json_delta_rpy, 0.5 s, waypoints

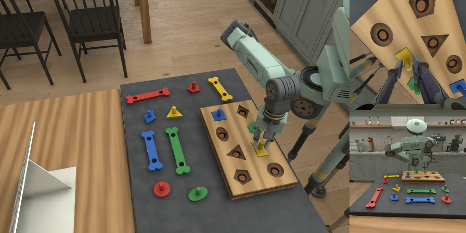R 389 206 78, 0 0 -100, 99 -16 0, 24. Base. Camera 555 789 822, 15 -64 -75, -98 -22 -1

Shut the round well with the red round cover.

{"arm": {"position": {"x": 81.7, "y": 55.4, "z": 25.9}, "rotation": {"roll": -0.4, "pitch": -0.2, "yaw": 0.1}, "grip": 0.22}, "base": {"forward": -0.1, "left": -0.1, "turn_left": 0.0}}
